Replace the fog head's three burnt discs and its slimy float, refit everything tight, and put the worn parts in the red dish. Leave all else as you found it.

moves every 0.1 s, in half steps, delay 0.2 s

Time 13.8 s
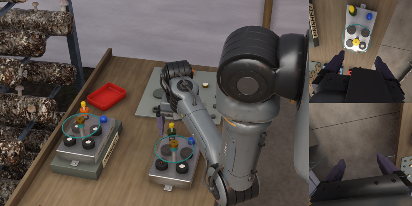C538 R616707509500600500403500525094e648681430 L508732517500600500597500476094e536691432

hold
B500499501
B502498505
B503496510
B505493516
B507490521
B509488526
B510486530
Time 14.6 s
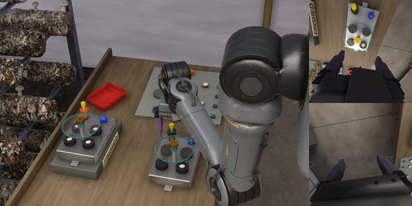C538 R614707510500600500402500521094e650681434 L506732515500600500598500479094e538691431

B511484535
B513483540
B515481545
B516478549
B517476553
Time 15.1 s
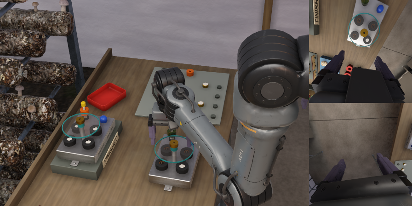C538 R608707516500600500400500508094e654681446 L501732507500600500600500492094e543691427

B519475557
B521474561
B522472564
B523470568
B524469570
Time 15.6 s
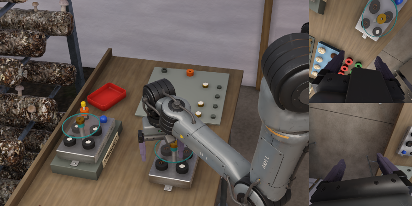C538 R597707524500600500401500486094e657681466 L494732492500600500599500514094e553691423

B525468573
B526468576
B527467578
B527465580
B528465581
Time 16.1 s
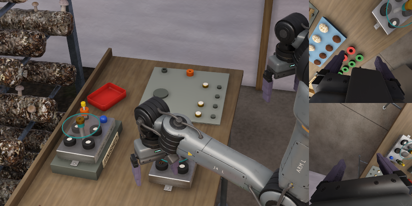C538 R581707530500600500409500459094e654681492 L491732471500600500591500541094e567691421

B529464583
B529464584
B529464585
B529464585
B529463585
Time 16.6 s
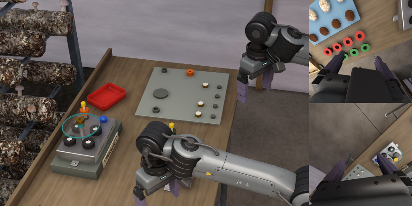C538 R561707532500600500426500433094e643681519 L495732447500600500574500567094e582691424

B529463584
B529464584
B529464584
B529464583
B528465581
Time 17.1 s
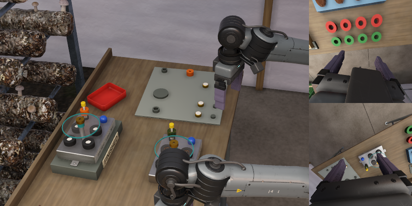C538 R541707527500600500451500413094e623681540 L506732425500600500548500588094e596691431

B527466579
B527467577
B526468575
B524469572
B523470569
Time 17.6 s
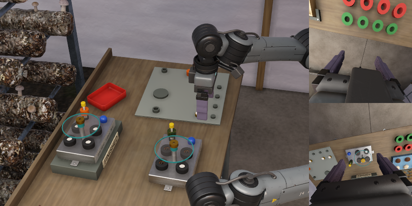C538 R525707516500600500480500402094e599681554 L522732409500600500520500598094e606691442

B522471566
B521472563
B520474559
B519476555
B517478551
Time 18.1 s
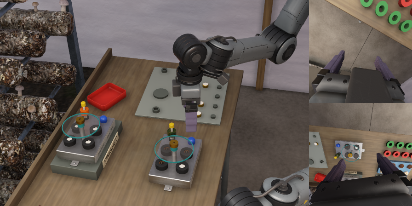C538 R515707504500600500506500400094e577681559 L539732399500600500494500600094e612691452

B515479547
B514481543
B513483538
B511485533
B509487528
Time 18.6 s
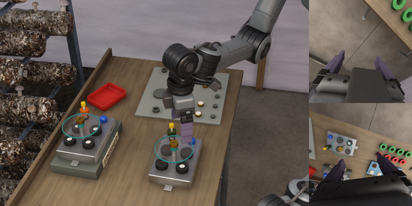C538 R509707494500600500524500403094e561681560 L552732395500600500476500597094e614691460

B507490523
B506492518
B503495513
B500498509
hold
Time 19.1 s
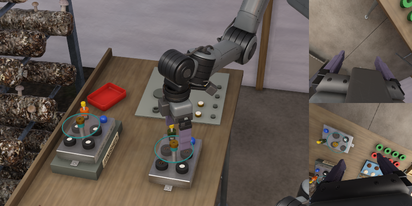C538 R507707488500600500533500406094e554681559 L559732394500600500467500594094e615691464

hold
hold
hold
hold
hold
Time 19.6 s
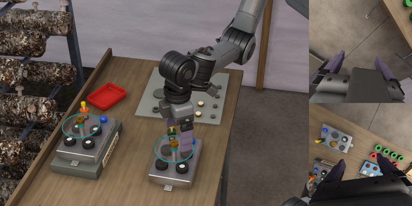C538 R508707487500600500534500406094e554681559 L561732394500600500466500594094e615691464

L498500498
L496498494496498500500
L491494488492496502500
L487492485488496505500
L481488481486496505500
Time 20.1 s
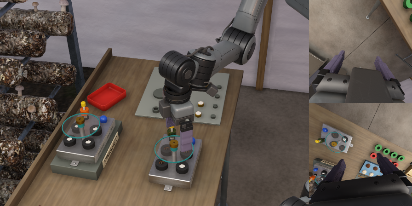C538 R508707487500600500534500406094e554681559 L560732393499600497465502594094e616691463

L475486477482494505500
L471484476478492507500e530498470
L469484476477492511500e536496468
L465484478475492513500
L463484482473494514500
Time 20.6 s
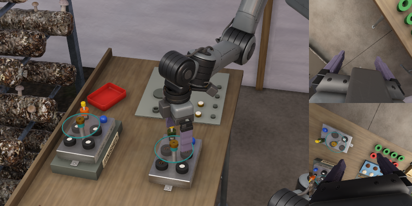C538 R508707487500600500534500406094e554681559 L552728386494598479458516589094e623691457

L461484488473496516500
L462488496471496518500
L460490506471498522500e545484455
L449484519473508524500
L420470539471524524500
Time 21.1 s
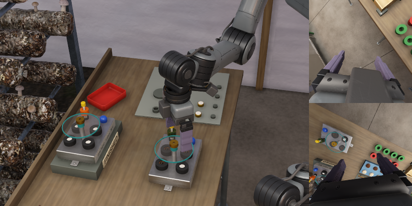C538 R508707487500600500534500406094e554681559 L542724384481586454451532581094e635687445

L395454556469540524500
L390448572469548524500
L401454590471550522500e491476454
L418462603473552522500e495472450
L436472614477552521500e497472452
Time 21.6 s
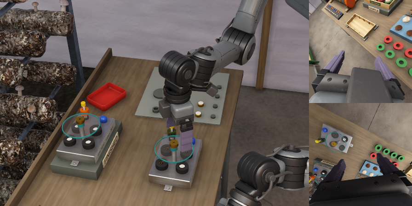C538 R508707487500600500534500406094e554681559 L516713401445564446471546584094e635681431

L455490631491544521500e492480464
L472506648507534518500e483488481
L487516655515528513500e477494489
L501518654519524511500e478496493
L515520647521524509500e477496491
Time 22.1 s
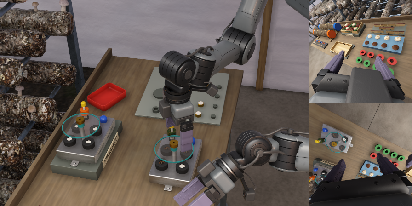C538 R508707487500600500534500406094e554681559 L505711438419549468494547588094e632676423

L528520637520522507500e479494491
L537520626520522505500e481494491
L545520618520520503500e483494489
L552522605520518501500e483494489
L556520595520518499500e485492489
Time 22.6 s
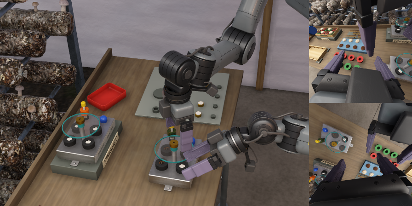C538 R508707487500600500534500406094e554682559 L513717474412548495511529595094e626675421

L559518583518516499500e485492491
L560516573516514497500e485492491
L562516563514514495500e487492491
L559516553514512497500e489492491
L555514543512510497500e492492492
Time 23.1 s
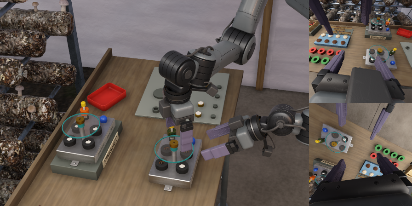C538 R508707487500600500534500406094e554682559 L530722497414548515525513596094e622674419

L550512535510508495500e492492492
L544510528510508495500e494494492
L539510522508506496500e496496492
L533508516506504496500e496496496
L525504513504504498500e496496496
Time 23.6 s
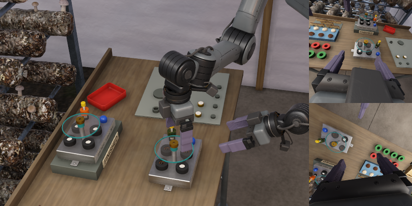C538 R508708487500600500534500406094e554682559 L543725506417549527532503595094e620672417

L517502509504504498500e496496496
L508502506
hold
hold
hold
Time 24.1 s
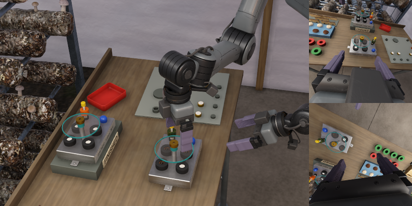C538 R508707487500600500534500406094e554681559 L547726508419550530534500594094e620671416

hold
R496498498500500502500
R486494495501498510500
R473488490499494518500
R461480484498492528500e480494509
R452472475496490536500e475492511
R446464465494486542500e463488514 L502500500
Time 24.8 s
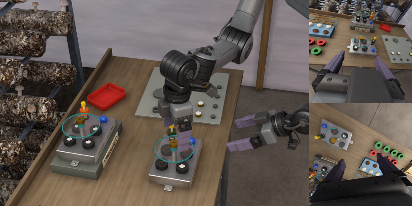C538 R503706486490600500536503407094e551680560 L547726508419550530534500594094e620671416

R445456455491482549500e455484519
R451450443485476551500e449480525
R464452434479472547500
R480460431476470541500
R500476434474466532500e438462532
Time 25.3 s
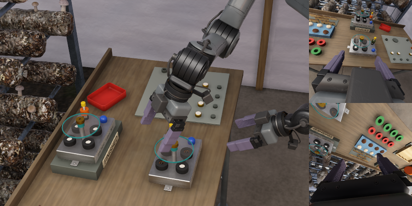C538 R490694473450585485548513413094e538675565 L547726508419550530534500594094e620671416

R519498445475464517500e436456534
R532522464480464503500e440452538
R541544490487468491500e444450539
R543562520497474478500e448450539
R541576550506480470500e454450539
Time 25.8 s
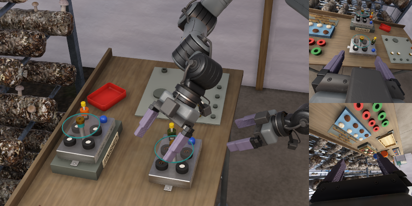C538 R493693459445569452571507430094e521663575 L547726508419550530534500594094e620671416

R537582578516488463500e458448538
R528582605524498461500e462448536
R519574623530508460500e466448534
R514564633534514462500e472450532
R510548638536520466500e476452529
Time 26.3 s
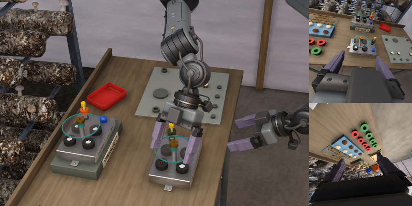C538 R503714479474586457577492437094e510649585 L547726508419550530534500594094e620671416

R506534632536524470500e481460523
R505522620533524476500e485466521
R504512602529522480500e489470519
R503506580523518485500e493478512
R501502552516514491500e494484506
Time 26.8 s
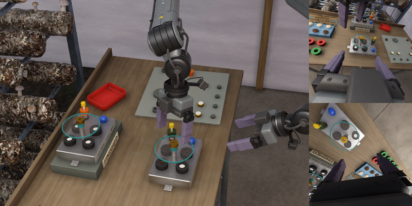C538 R505724514494599489561495421094e505639593 L547726508419550530534500594094e620671416

R502502528510508495500
R501500510
R500500500
hold
R500500500
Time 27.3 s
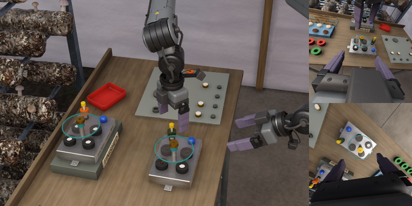C538 R505725524500600500554500416094e504636594 L547726508419550530534500594094e620671416

R500502500 L500502500
R500512500e500512502 L500512500e498512500
R500528500e500528500 L500528500e498530500
R500540500e500540500 L500540500e500542500
R500542500e500544500 L500542500e500544500
R500538500e500540502 L500538500e500542500
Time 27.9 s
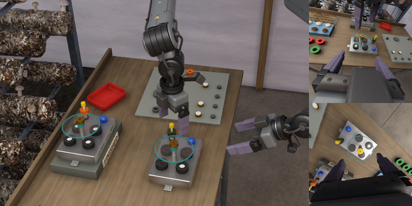C538 R505730524500600500554500416094e504642594 L547732508419550530534500594094e620677416

R500526500e500528502 L500526500e500528500
hold
hold
hold
hold
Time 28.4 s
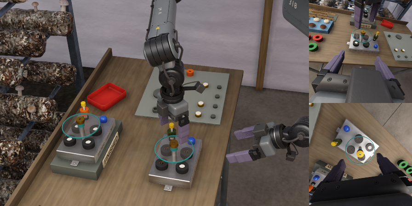C538 R505736524500600500554500416094e504648594 L547737508419550530534500594094e620683416

hold
R500512500500500500460
R500522500500500500460e498496496
R502530500500500500460e496492492
R500532500e500502494
R500530500e504510496
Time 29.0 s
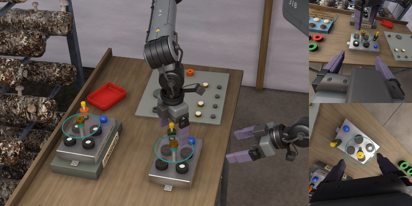C538 R505739524500600500554500416094e504647593 L547737508419550530534500594094e620683416

R500522500500500500460
R500510498500500500473
hold
R500500500
hold
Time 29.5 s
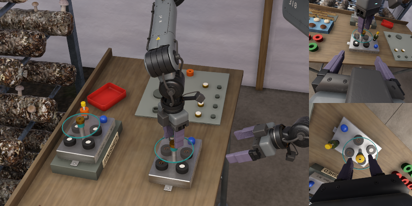C538 R505745524500600500554500416040e504649592 L547737508419550530534500594094e620683416

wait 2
R500512504
R500522506
R500522504
R500514500498500502500
hold
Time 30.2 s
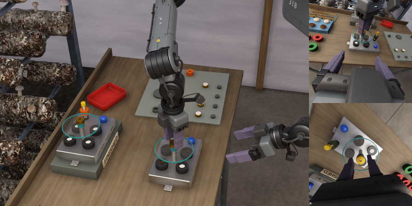C538 R505748525500600500554500416040e505651592 L547737508419550530534500594094e620683416

hold
hold
R500500498500500498460
hold
R500500500500500500500
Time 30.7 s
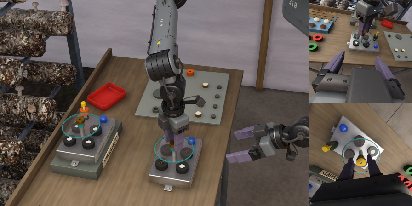C538 R505749525500600500554500416040e505651593 L547737508419550530534500594094e620683416

hold
hold
hold
hold
hold
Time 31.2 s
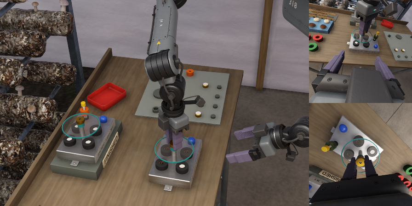C538 R505749525500600500554500416025e505651593 L547737508419550530534500594094e620683416

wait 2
R498500500500456500500
R500500500500410500500
R500500500500394500500e489472489
R500500500500392500500
R500500500500394500500
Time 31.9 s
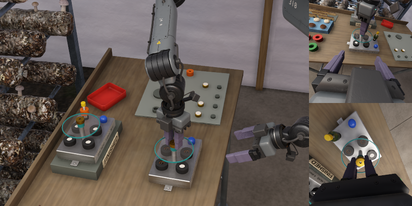C538 R505749525500600500589500455025e504648591 L547737508419550530534500594094e620683416

R500500500500394500500e489470487
R500500500500394500500
R502502500500394500500
R502502500500394500500e493472482
R502502500500392500500
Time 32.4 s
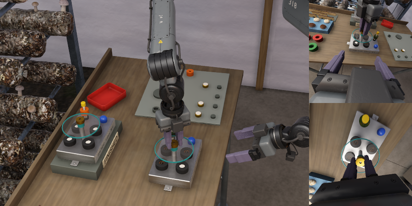C538 R505749525501600500586500551025e501641588 L547737508419550530534500594094e620683416

R502502500500392500500
R502502502500394500500e495470478
R502502502500394500500
R502502502500392500500e499490490
R502502502500392500500e500500502
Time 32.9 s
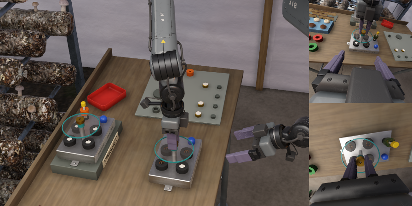C538 R505749525501600500502500600025e500632582 L547737508419550530534500594094e620683416

R502502502500394500500e500500498
R502502502500394500500e500502502
R502502504500394500500e500500502
R502502504500394500500e500500502
R502502504500392500500e500502504
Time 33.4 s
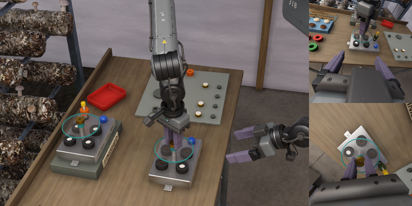C538 R505749525500600500416500554025e500632581 L547737508419550530534500594094e620683416

R502502504500392500500e500500498
R500502504500394500500e500502502
R500502504500394500500e500508506
R500502504500394500500e500502502
R500502504500394500500
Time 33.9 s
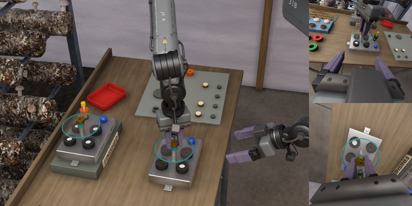C538 R505749525500600500410500457025e500632582 L547737508419550530534500594094e620683416

R500502504500394500500
R500502504500394500500
R500502502500400502513
R498502502500438502500
L500500500
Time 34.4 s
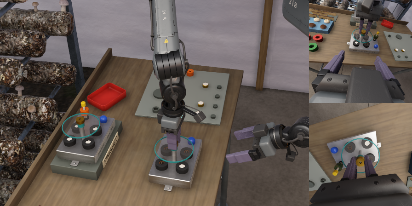C538 R505749525500600499487499401025e500626577 L547737508419550530534500594094e620683416

R498502502502498500500
hold
hold
R500500498498508500500
R500500500498546500500
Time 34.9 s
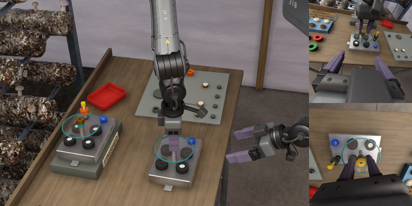C538 R505749525500600500496500400038e500625576 L547737508419550530534500594094e620683416

R500500500500588500500
R502500500500606500500
R500500500500610500500
R500500500500612500500
R498500500502610500500
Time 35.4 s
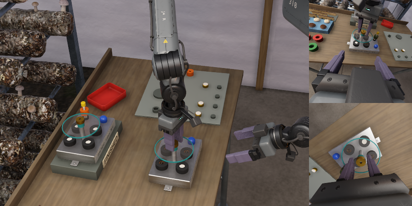C538 R505749525500600500428500431038e500632582 L547737508419550530534500594094e620683416

R500500500502610500500
R500500500500610500500
R500500500500610500500
R500500500500610500500e507526514
R500502500500610502500
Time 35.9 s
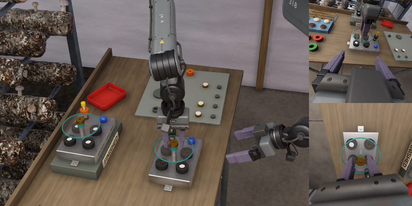C538 R505749525500600500404500528038e502641588 L547737508419550530534500594094e620683416

R500502500500610500500
R500500500500610500500
R500500500500610500500
R500500500500610500500e508522508
R500500500500610500500
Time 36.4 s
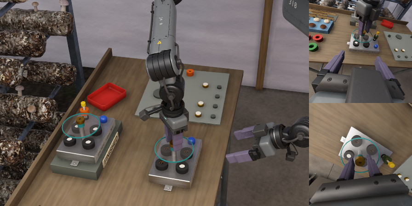C538 R505749525500600500476500597038e504649592 L547737508419550530534500594094e620683416

R500500500500610500500
R500500500500610500500
R500500500502610500500e504510502
R500500500500610500500e500500498
R500500498500610500500e502504502
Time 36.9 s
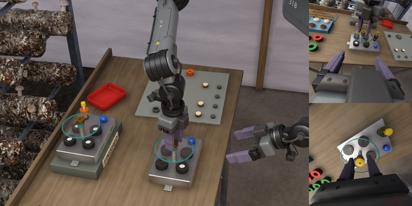C538 R505749525500600500572500569038e506654594 L547737508419550530534500594094e620683416

R500500500500610500500e500500500
R500500500500610500500e500500500
R500500500500602500500e498496498
R500500500500564500500
R500500498500522500500
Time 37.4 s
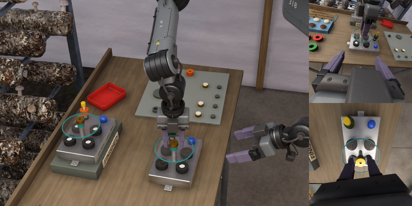C538 R505749525500600500597500474038e506654594 L547737508419550530534500594094e620683416

R500500500
R500500500500500500462
hold
hold
hold
hold
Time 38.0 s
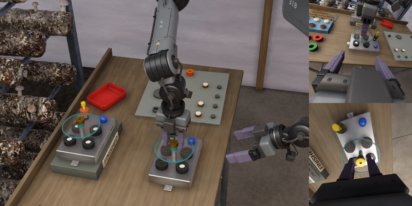C538 R505749525500600500594500465027e506654593 L547737508419550530534500594094e620683416

hold
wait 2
R500500500500456500500
R500500500500412500500
R500500500500398500500e489476491
R500500500500398500500
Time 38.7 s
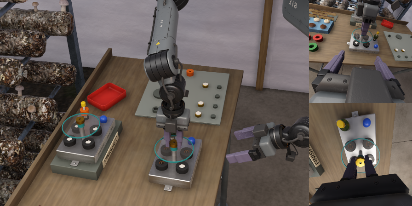C538 R505749525500600500600500497025e506652593 L547737508419550530534500594094e620683416

R502500500500398500500
R502500500500398500500e489472487
R502500500500398500500
R502500502500398500500
R502500502502398500500
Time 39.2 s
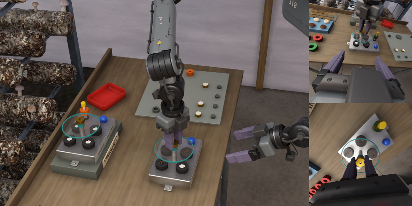C538 R505749525500600499559500581025e503645590 L547737508419550530534500594094e620683416

R502500502502396500500e491470480
R502500502500396500500
R502500502500398500500
R502500502500398500500
R502500502500398500500e495470478
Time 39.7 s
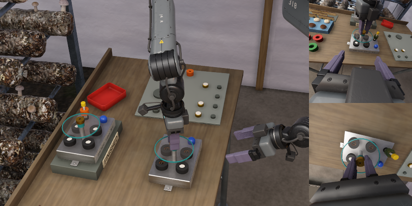C538 R505749525500600500466500594025e501638586 L547737508419550530534500594094e620683416

R502500504500398500500
R502500504500398500500e497480486
R502500504500398500500e499492490
R502502504500396500500e500500500
R500502504500396500500e500502500
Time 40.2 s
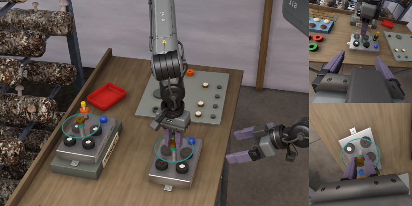C538 R505749525500600500403500525025e500632581 L547737508419550530534500594094e620683416

R500502504500398500500e500502502
R500502504500398502500e500504504
R500502504500398502500e500500500
R500502504500398500500
R500502504500398500500
